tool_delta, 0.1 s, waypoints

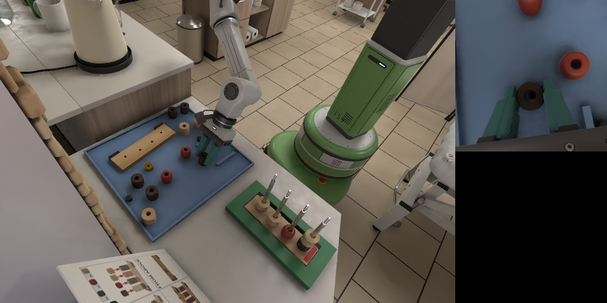R -5 612 480, -36 87 -35, -70 0 71, 32. Base. Camera 1366, 8 77 64, 99 -11 0

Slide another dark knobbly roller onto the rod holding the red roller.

R535486439500500501490 B500500500
